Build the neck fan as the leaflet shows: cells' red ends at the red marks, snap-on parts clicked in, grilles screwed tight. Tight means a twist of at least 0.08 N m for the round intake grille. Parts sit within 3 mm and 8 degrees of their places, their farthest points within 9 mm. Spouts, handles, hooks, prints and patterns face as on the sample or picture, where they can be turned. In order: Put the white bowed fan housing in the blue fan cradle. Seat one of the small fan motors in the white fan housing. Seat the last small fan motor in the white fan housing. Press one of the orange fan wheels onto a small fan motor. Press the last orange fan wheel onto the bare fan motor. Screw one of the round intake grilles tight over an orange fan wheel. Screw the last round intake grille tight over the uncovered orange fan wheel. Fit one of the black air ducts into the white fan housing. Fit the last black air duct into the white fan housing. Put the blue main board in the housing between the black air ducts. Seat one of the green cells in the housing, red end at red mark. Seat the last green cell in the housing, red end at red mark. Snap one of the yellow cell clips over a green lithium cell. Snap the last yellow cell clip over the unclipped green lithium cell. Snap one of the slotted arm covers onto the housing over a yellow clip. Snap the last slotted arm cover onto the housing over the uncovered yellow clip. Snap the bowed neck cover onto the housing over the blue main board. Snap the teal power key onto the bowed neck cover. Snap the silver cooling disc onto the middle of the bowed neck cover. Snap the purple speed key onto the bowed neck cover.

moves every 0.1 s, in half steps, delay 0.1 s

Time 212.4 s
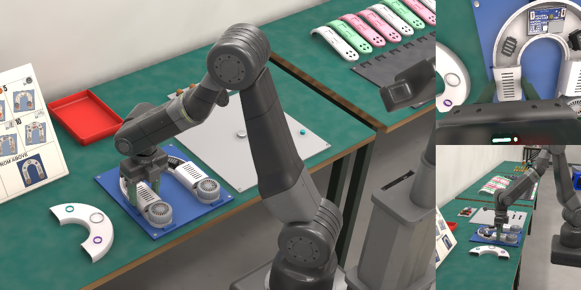C538 R471803584500600500579500562055e520674547

R502528500
hold
hold
R502518500
R502510500
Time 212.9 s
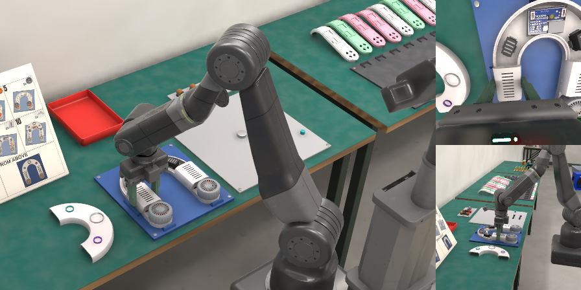C538 R471803584500600500579500562055e519675548

R502504500
R502498500
R502496500
R502494500
hold
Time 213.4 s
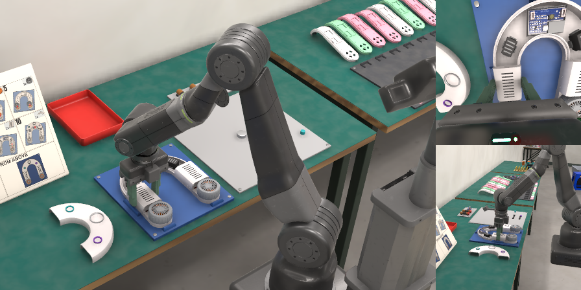C538 R471803584500600500579500562055e520675547

hold
R502496500
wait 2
R502500500
R502504500
hold
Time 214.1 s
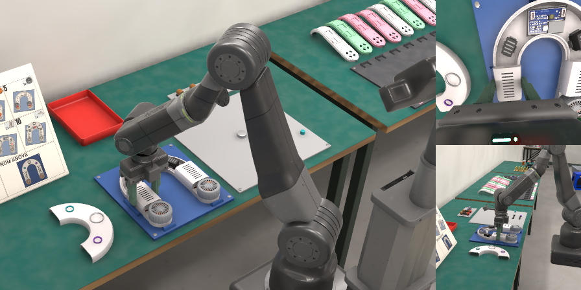C538 R471803584499600500579501562055e520674547

hold
R502500498500500500510
R502500498500500500509
hold
R502500500
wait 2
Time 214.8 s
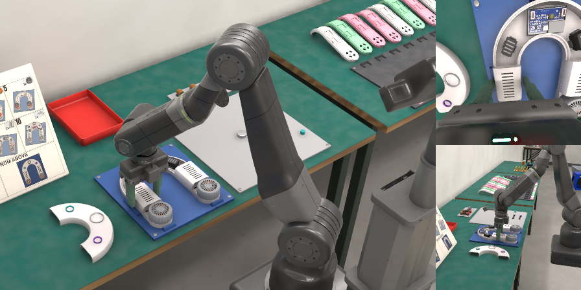C538 R471804584500600500579500562064e520675547

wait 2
R502470500500500500505
R496446496
R466446477
R432464454
R411484443500498500500
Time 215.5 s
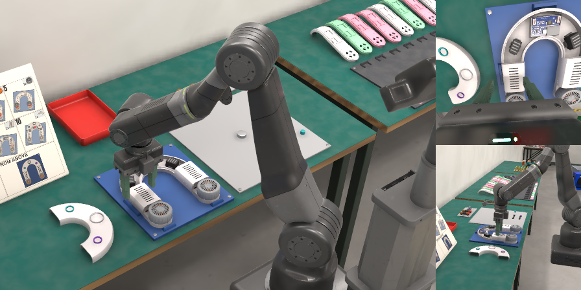C538 R466794581500600500579500562068e523672544

R409498442
R421514449
R440524459
R464526477
R485524489
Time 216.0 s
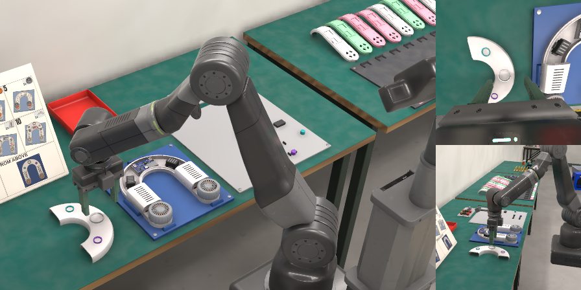C538 R445797567500600500578500562069e511678539

R498514496
R502504500
hold
hold
hold
R502522500
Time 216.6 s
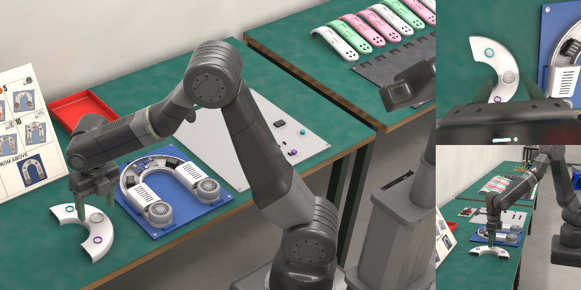C538 R444799567500600500578500562069e508680539

R502544500
R502546502
R502532502
R504516500
hold
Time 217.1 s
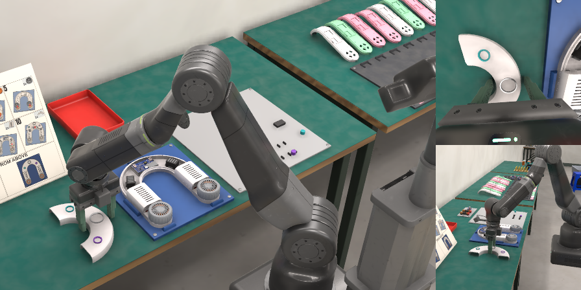C538 R444809567500600500578500562069e503683540

hold
hold
R502498500500500500482
hold
hold
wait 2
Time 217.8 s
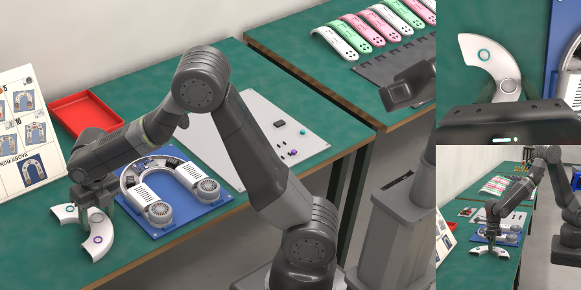C538 R444809567500600500578500562056e503683540

hold
hold
hold
R502484500500500500497
R502466500
R502442500
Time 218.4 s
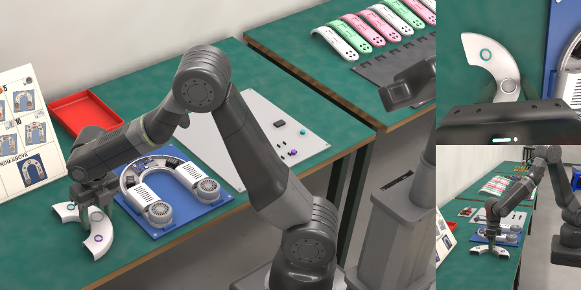C538 R444807567500600500578500562053e503683540

R504430506500496500500
R517440531500480500500
R529462556500462500500
R534480567500448500500
R534492569500440500500
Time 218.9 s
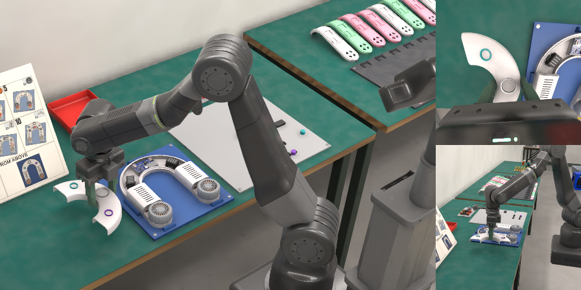C538 R448793575500600500564500577053e512677541

R534496567500438500500
R532498568502438500500
R530498566502438500500
R530498564500438500500
R531498562500438500500
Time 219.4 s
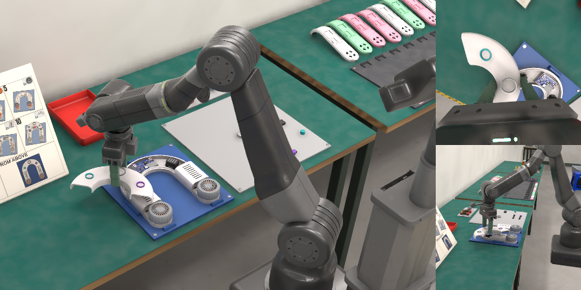C538 R456793593500600500512500599053e515677550

R531498560502438500500
R531500560502438500500
R531502558500438500500
R531504556500440500500
R531506552502448500500
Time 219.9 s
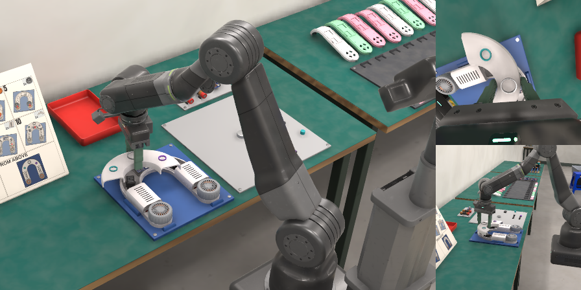C538 R464793610500600499455501589053e517678558

R526510540502468500500
R518514525500486500500
R509510511
hold
hold
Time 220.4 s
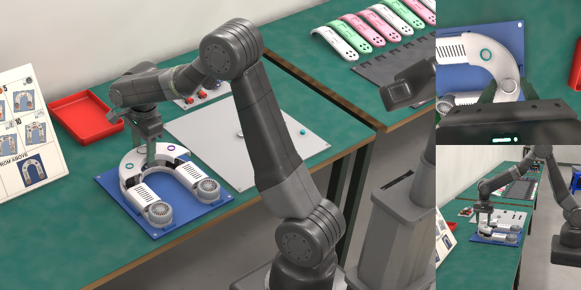C538 R469796618500600500438500578053e517680563

hold
R502516498
R504534496
R504534498
R502522498
R502510500
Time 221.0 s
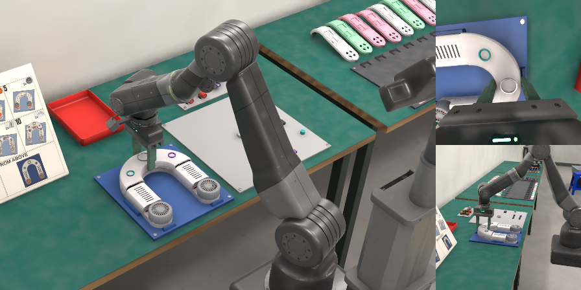C538 R469802617500600500438500578055e515682565

hold
R502500500500498500504
hold
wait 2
R502500498500500502504
hold
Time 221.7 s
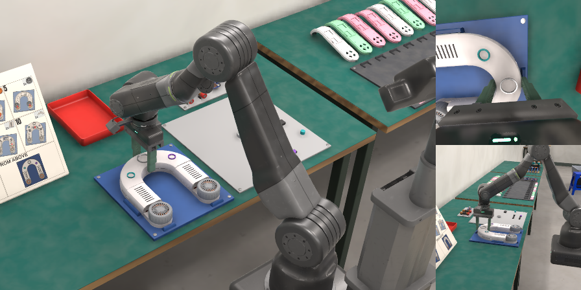C538 R469803617500600500437500578056e514683565

R502500498500500500500
hold
hold
R502500500500500500510
R502500500500500500509
hold
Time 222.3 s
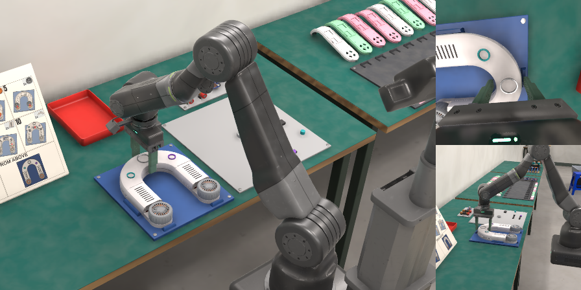C538 R469803617500600500438500578067e514683565

hold
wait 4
R502484498
R502470498
R500468500
R500476500
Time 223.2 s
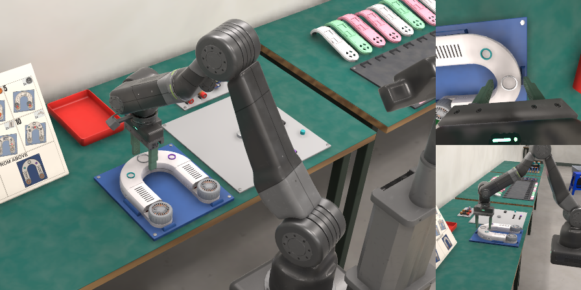C538 R469799617500600500438500578066e515682564

R500486500
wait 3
R502500498500500500460
R502500498500500500460
R502498500500500500460
R502498500
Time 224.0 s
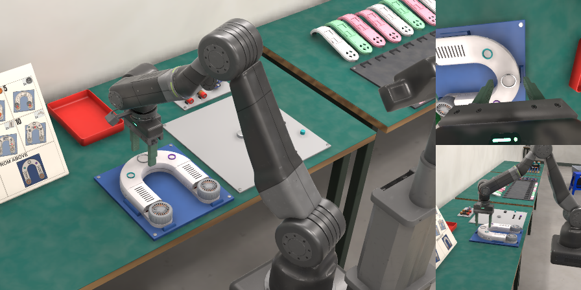C538 R469797617500600500438500578066e517681563

hold
R502498498500500502480
hold
R502498500
hold
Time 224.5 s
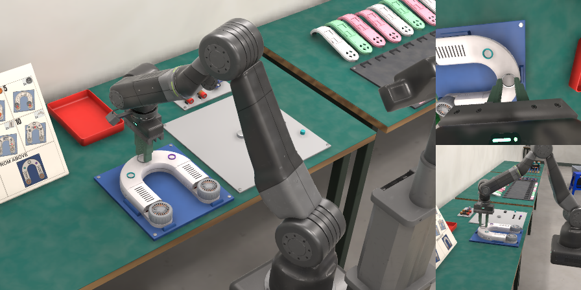C538 R469797617500600500438500578026e517680563

hold
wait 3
R502504500
R502510500
R502514498
R502516498
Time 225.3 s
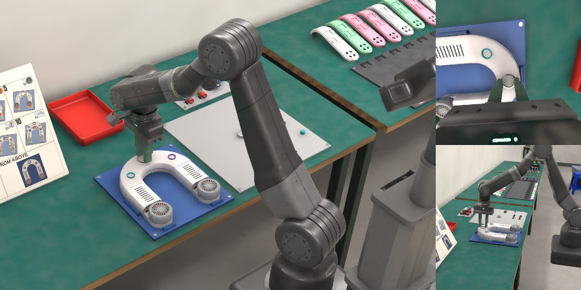C538 R469798617500600500438500578024e517681564

R502522498
R502526498
R502526498
hold
hold
R502506498
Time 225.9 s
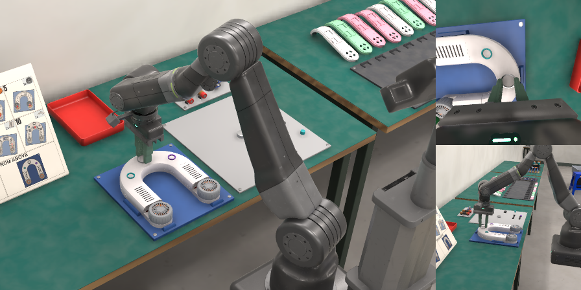C538 R469798617499600500438500578024e516681564

R508484501
R544470516500508500500
R585466533502516500500
R610478545502524500500
R617490548500532500500
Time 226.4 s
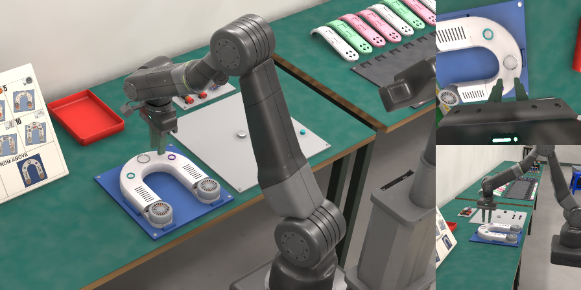C538 R481793622500600500444500583024e523678564

R619496548500534500500
R619498548500534500500
R621498548500536500500
R621498548500536498500
R619498548500534498500
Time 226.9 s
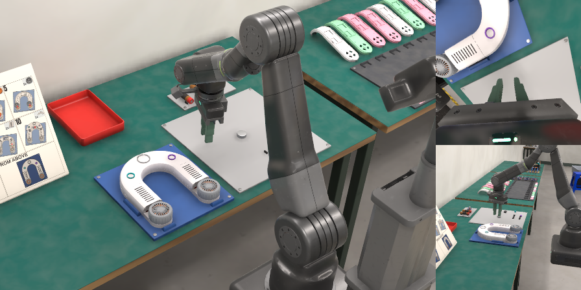C538 R513793636499600500474500596024e537675569

R617500548502534498500
R619500548502536500500
R619500548500536500500
R619498548500534498500
R617498548500534498500
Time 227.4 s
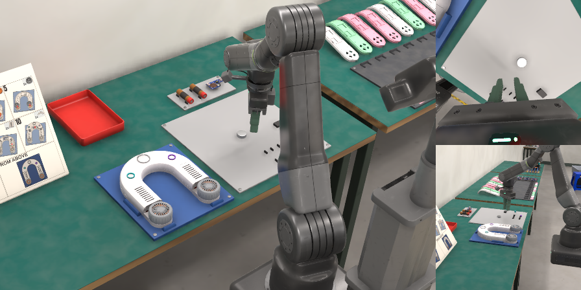C538 R545793649499600500506500600024e549675577

R616502546500534498500
R614508544502534498500
R600518540502526498500
R579528533502518500500
R548532520500510500500
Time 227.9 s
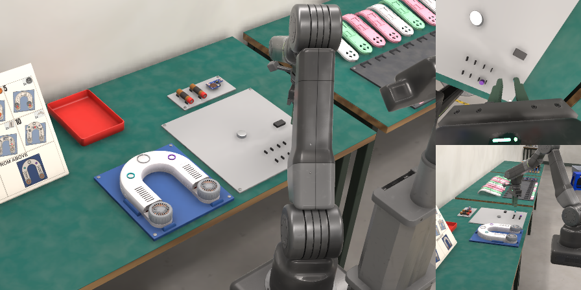C538 R574796662500600500534500594024e561680588

R523528506
R506516499
hold
hold
hold
hold
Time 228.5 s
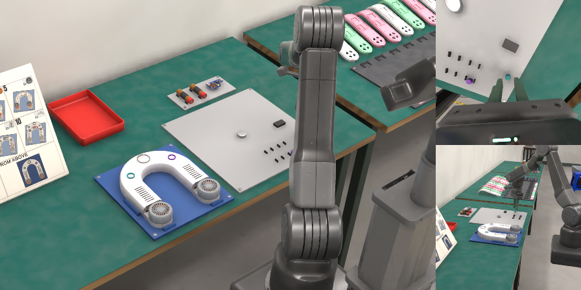C538 R579801664500600500537500593024e564684593

hold
R498498498
hold
R498498498
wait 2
R500514496
R500528496
R500528496
R500520496
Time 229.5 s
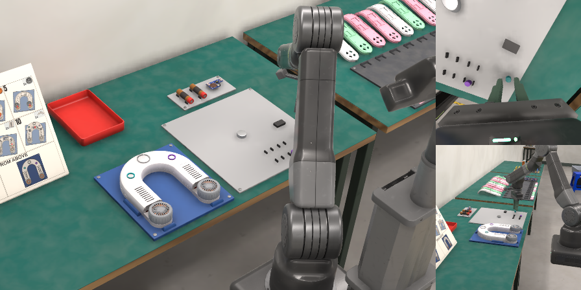C538 R578804664500600500537500593024e564685595

R500512498
hold
R500498498
hold
R500498498502500500484
R500498498
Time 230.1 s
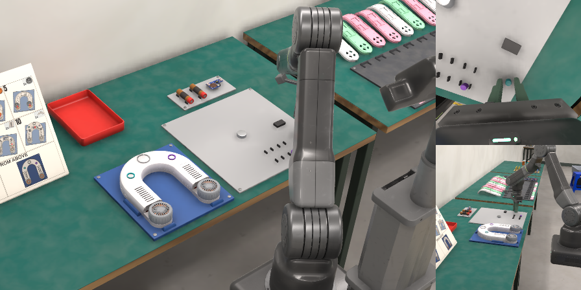C538 R578807664500600500537500593024e564686596

R500498498500500500500
hold
hold
hold
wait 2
R498482496
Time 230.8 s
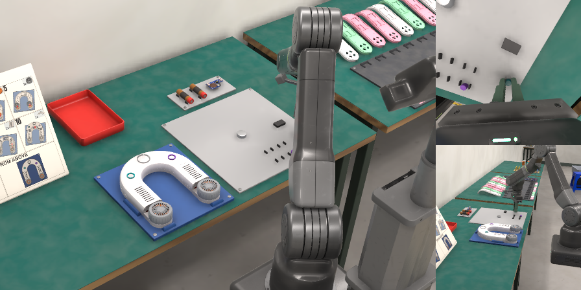C538 R578807664500600500537500593013e564686596

R494462495
R475442484
R447434468
R416448453
R397470443
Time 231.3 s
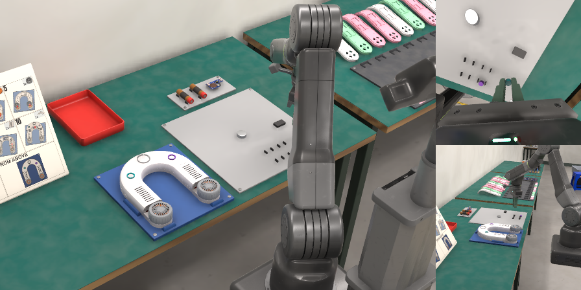C538 R570795659500600501537499593013e561680588

R388488437
R388496437
R386500437
R386500437
R386500437
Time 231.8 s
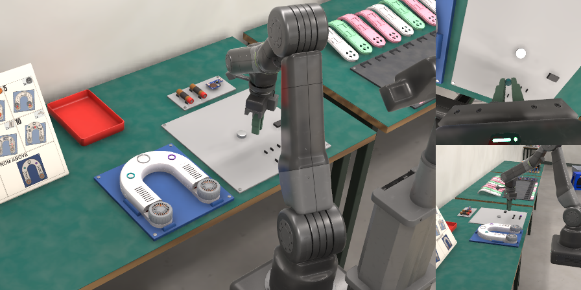C538 R540793643500600500537500593013e550674574

R386498437
R386498437
R386500437
R386500437
R386498437
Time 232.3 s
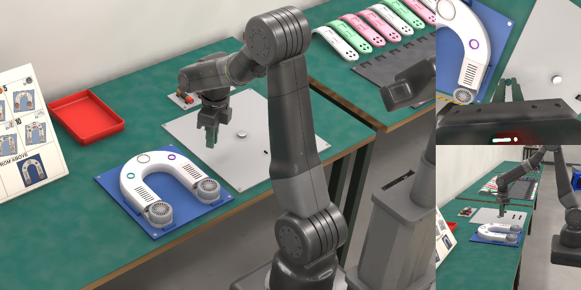C538 R510793626501600500537499593013e539672564

R386498437
R386500439
R388500439
R390500439
R399502446
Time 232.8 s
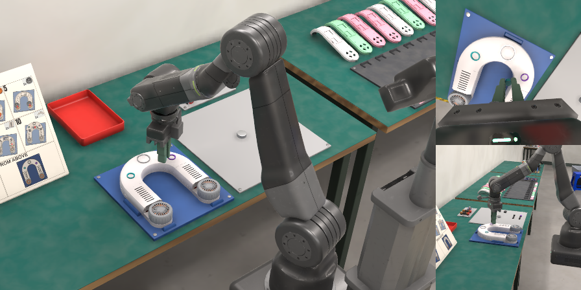C538 R479793609501600501537499593013e527674557

R414506455
R441510469
R466510479
R485506491
hold
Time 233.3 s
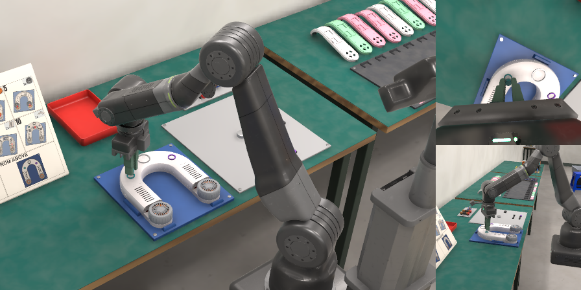C538 R462795600500600500537500593013e517677554

R502498500
hold
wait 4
R504500500
hold
hold
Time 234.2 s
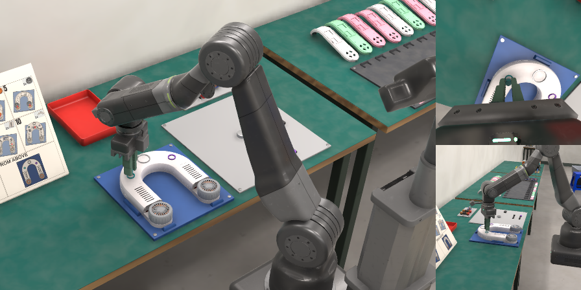C538 R462795600500600500537500593013e517677554

R502498500
hold
R502500500
R502510500
R502518500
R502512500
R502502500
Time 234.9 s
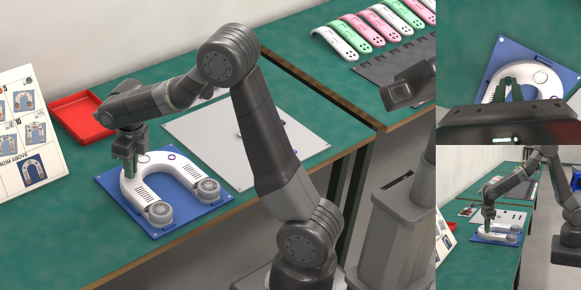C538 R462798600500600500537500593013e515678554

hold
hold
R502500500500500500510
hold
hold
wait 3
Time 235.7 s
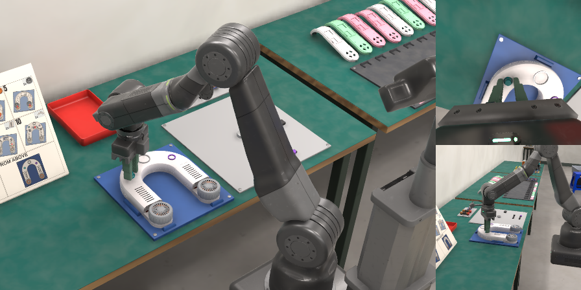C538 R462798600500600500537500593023e515679555

hold
hold
R502486500
R502478500
R502482500
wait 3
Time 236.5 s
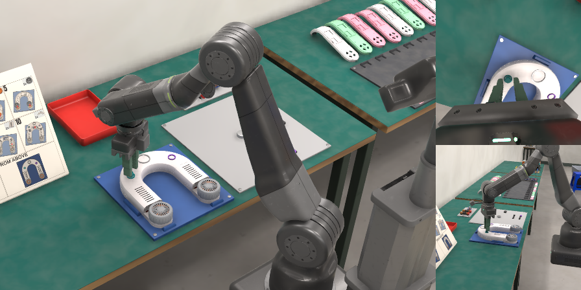C538 R462795600500600500537500593023e517678554

R502500498500500500478
hold
hold
R502498500
hold
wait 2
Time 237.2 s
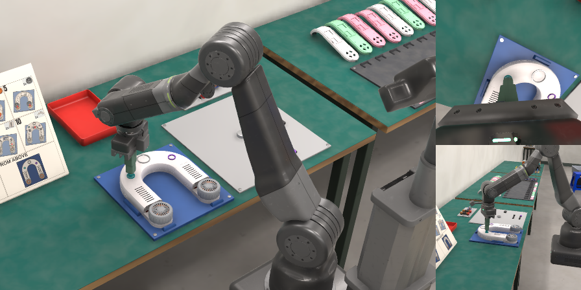C538 R462795600500600500537500593000e516678554

hold
R502504498
R502510500
R502514500
R502516500
R502522500
R502526500
